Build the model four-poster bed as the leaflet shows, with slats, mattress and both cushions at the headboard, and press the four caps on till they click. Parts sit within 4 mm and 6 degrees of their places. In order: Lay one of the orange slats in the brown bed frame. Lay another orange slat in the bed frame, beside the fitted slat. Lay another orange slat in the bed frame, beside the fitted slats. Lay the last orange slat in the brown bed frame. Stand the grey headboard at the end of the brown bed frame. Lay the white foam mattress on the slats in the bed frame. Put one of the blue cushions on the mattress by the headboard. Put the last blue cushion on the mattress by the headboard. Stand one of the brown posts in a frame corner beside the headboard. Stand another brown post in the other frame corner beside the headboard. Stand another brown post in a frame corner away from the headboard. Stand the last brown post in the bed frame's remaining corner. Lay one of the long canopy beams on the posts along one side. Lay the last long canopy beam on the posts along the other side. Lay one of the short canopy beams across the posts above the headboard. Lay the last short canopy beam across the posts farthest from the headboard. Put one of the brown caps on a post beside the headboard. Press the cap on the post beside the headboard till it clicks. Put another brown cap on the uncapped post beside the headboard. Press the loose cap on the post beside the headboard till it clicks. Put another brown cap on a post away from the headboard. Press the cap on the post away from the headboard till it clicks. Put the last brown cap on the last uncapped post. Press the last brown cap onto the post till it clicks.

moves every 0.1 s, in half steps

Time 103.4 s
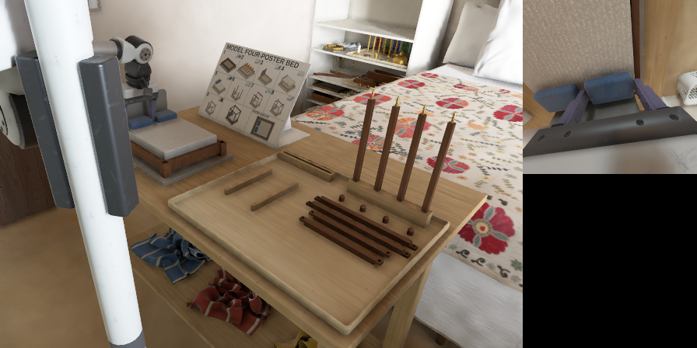C529 R406616538487598512431500427082e367547455

R526426491498498498500e504470502
R551426481498496498460
R583436471498494498460
R604448464498492496460
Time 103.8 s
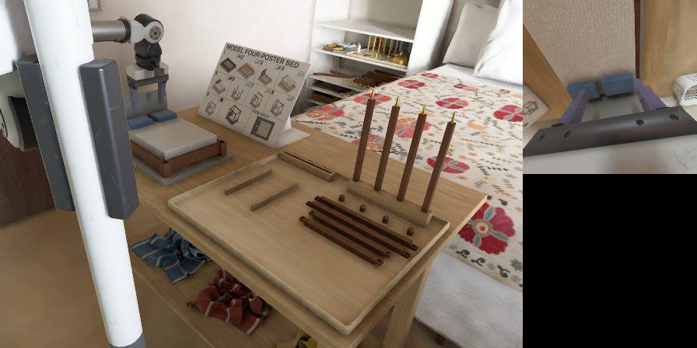C529 R419602534488599510434500425073e369540456

R614456460496492496500
R614456460496492496468
R614456460496492496500
R614456460498490494500
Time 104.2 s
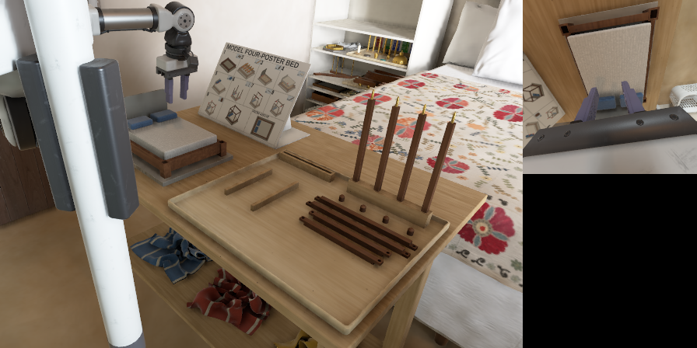C529 R440594527490599508438500422042e378535462

R614456460498490494500
R614456460496492496500
R614456460496492496500
R614456460498492496500
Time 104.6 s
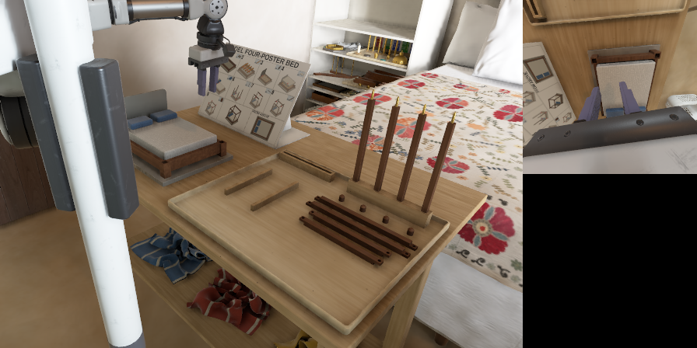C529 R466583518493600505444500417034e391530467

R614456462498492496500
R614456462498492496500
R614456460496492494500
R614456460498492494500
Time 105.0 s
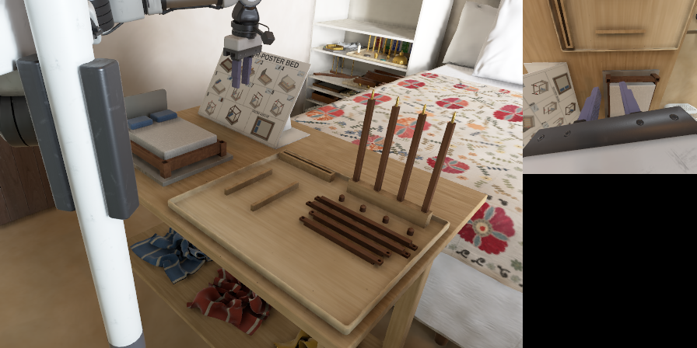C529 R490574509495600502449500414034e408526470

R614456460498492496500
R614456460498492496500
R610458462498492496500
R600460464498492496500
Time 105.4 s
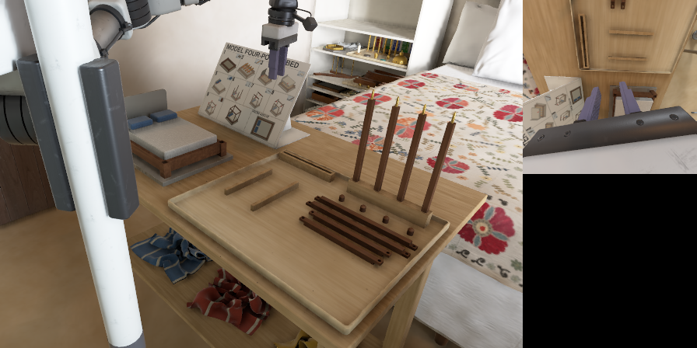C529 R513565502497600501454500411034e428522470

R577470472498494496500
R551480481
R528490490500498498500
R516494495
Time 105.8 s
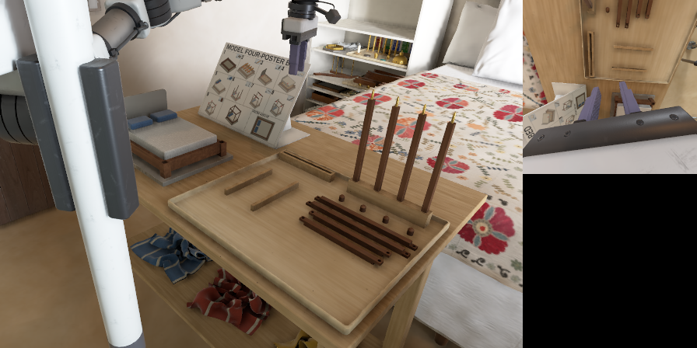C529 R523561498499600500456499410034e440520468

hold
hold
hold
B502501496
B509504484
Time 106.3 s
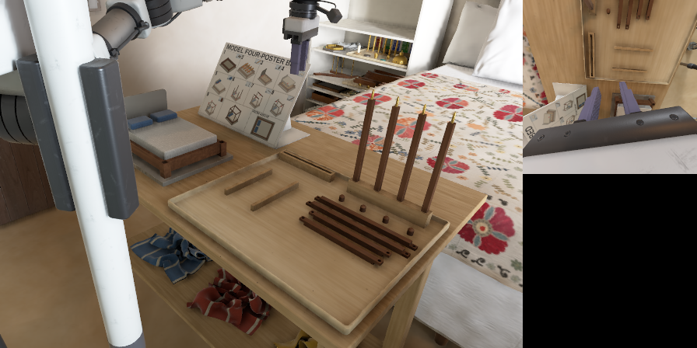C529 R523561498499600500456500410034e440520468

B518508467
B527512450
B533514439
B536515435
